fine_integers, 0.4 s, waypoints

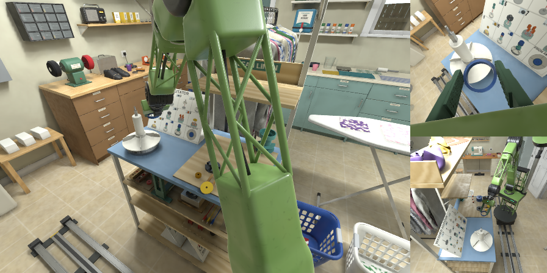R 883 170 268, 74 14 -66, 19 -98 0, 57. Base. Head -17 33. Camera 25 168 667, 80 -25 -55, -29 -96 0
88269,16965,26791,-27763,-2585,-12613,5695,0,0,0,-2983,5776

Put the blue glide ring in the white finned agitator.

90934,18873,29748,-27569,-2787,-12716,4715,-7,-8,-1,-2986,5776
